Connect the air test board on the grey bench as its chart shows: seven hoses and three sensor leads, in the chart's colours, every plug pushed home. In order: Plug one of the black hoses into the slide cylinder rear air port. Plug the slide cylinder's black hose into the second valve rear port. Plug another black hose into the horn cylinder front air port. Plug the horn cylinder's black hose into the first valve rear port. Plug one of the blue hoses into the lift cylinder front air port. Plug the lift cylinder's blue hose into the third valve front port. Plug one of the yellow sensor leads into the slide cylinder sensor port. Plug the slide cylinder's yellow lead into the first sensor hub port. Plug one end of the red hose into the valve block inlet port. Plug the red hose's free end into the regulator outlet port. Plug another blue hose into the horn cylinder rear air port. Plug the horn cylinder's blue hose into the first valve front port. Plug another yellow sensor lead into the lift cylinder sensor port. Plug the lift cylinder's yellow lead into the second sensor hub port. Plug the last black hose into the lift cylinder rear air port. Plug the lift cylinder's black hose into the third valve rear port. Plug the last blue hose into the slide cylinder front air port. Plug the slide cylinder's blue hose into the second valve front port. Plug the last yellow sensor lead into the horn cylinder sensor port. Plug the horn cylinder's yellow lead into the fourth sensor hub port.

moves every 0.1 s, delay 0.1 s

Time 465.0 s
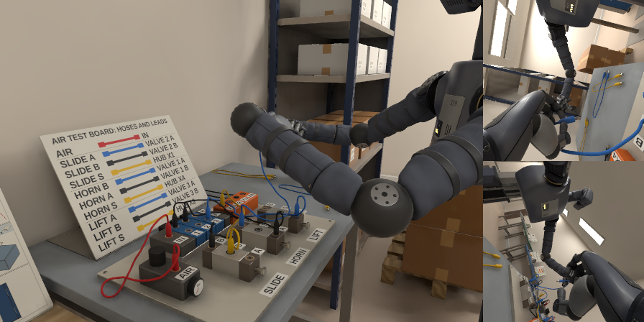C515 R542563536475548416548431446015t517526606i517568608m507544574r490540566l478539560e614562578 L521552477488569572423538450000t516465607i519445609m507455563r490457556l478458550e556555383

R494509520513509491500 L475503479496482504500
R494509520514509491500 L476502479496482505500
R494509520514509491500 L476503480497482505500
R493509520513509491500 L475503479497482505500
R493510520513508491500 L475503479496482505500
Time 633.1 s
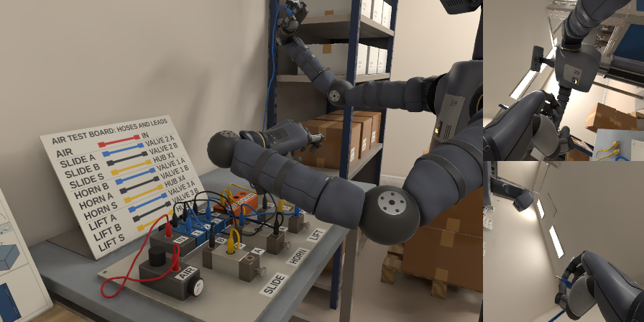C515 R540458556454503411564432464000t519535606i519555607m507545563r490543556l478541551e591522575 L538549448549552570424564506013t518473606i517434608m506456575r490460566l479461559e558557381

hold
hold
hold
hold
hold
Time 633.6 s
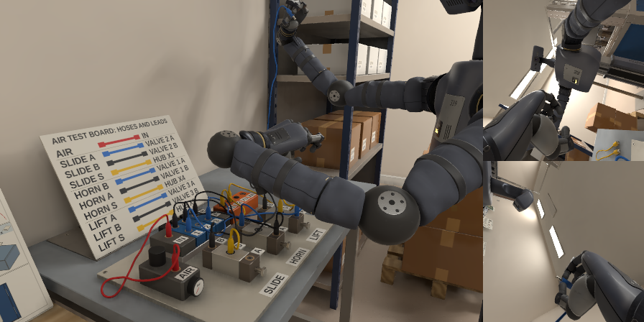C515 R540458556454503411564432464000t519535606i519555607m507545563r490543556l478541551e591522575 L538549448549552570424564506013t518473606i517434608m506456575r490460566l479461559e558557381

hold
hold
hold
hold
hold
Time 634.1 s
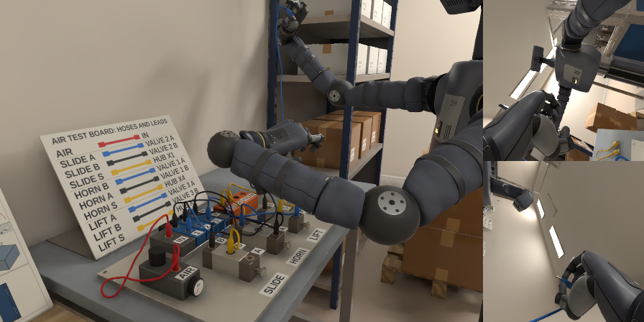C515 R540458556454503411564432464000t519535606i519555607m507545563r490543556l478541551e591522575 L538549448549552570424564506013t518473606i517434608m506456575r490460566l479461559e558557381

hold
hold
hold
hold
hold
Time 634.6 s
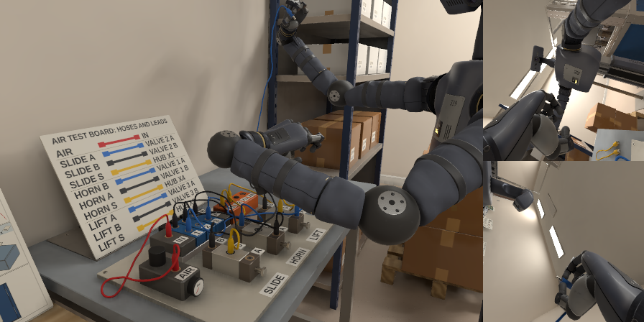C515 R540458556454503411564432464000t519535606i519555607m507545563r490543556l478541551e591522575 L538549448549552570424564506013t518473606i517434608m506456575r490460566l479461559e558557381

hold
hold
hold
hold
hold
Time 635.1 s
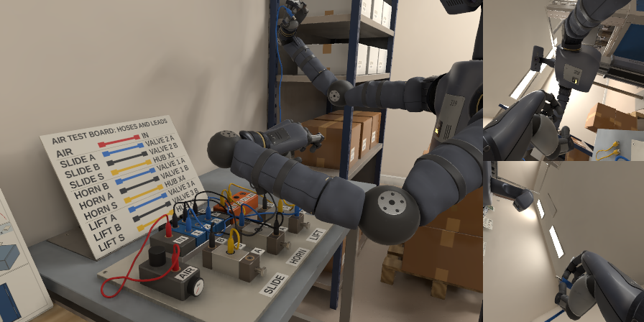C515 R540458556454503411564432464000t519535606i519555607m507545563r490543556l478541551e591522575 L538549448549552570424564506013t518473606i517434608m506456575r490460566l479461559e558557381

hold
hold
hold
hold
Rt500518492
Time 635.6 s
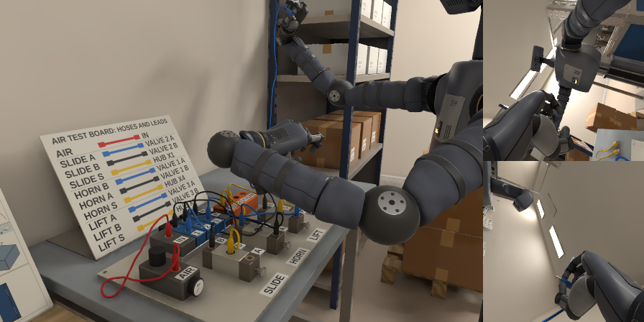C515 R540458556454503411564432464000t519535606i519555607m507545563r490543556l478541551e591522575 L538549448549552570424564506013t518473606i517434608m506456575r490460566l479461559e558557381

hold
hold
hold
hold
hold
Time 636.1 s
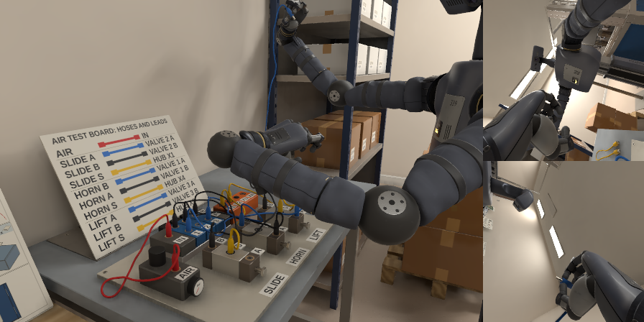C515 R540458556454503411564432464000t517535606i519555607m507545563r490543556l478541551e591522575 L538549448549552570424564506013t518473606i517434608m506456575r490460566l479461559e558557381

hold
hold
hold
hold
hold
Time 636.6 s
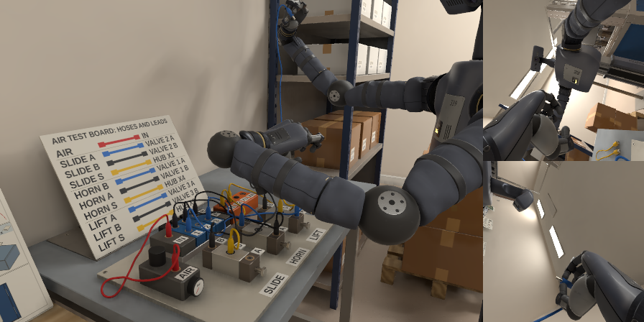C515 R540458556454503411564432464000t517535606i519555607m507545563r490543556l478541551e591522575 L538549448549552570424564506013t518473606i517434608m506456575r490460566l479461559e558557381

hold
hold
hold
hold
hold
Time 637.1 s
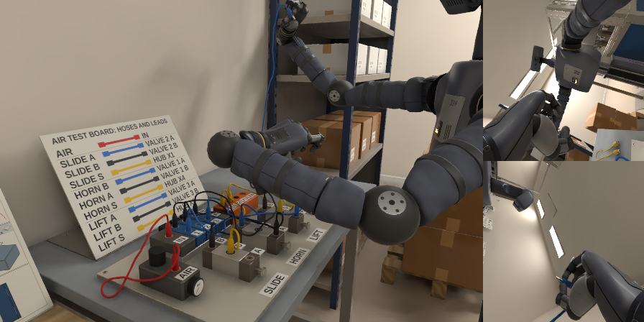C515 R540458556454503411564432464000t517535606i519555607m507545563r490543556l478541551e591522575 L538549448549552570424564506013t518473606i517434608m506456575r490460566l479461559e558557381

hold
hold
hold
hold
hold
